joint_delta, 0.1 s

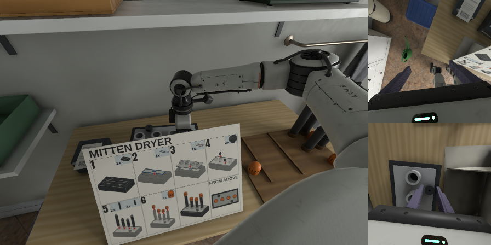R joints 91 47 -103 95 -91 78 166, 488 -255 94, 0 0 -100, -87 49 0, 41. L joints 115 60 -96 117 108 -98 69, 381 260 275, 0 0 -100, 20 -98 0, 128. Torso joints 394. Base. Head -32 42. Camera 141 -44 569, 63 -39 -67, -53 -85 0

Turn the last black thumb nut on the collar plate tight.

R505499494500503497300500 B500500500
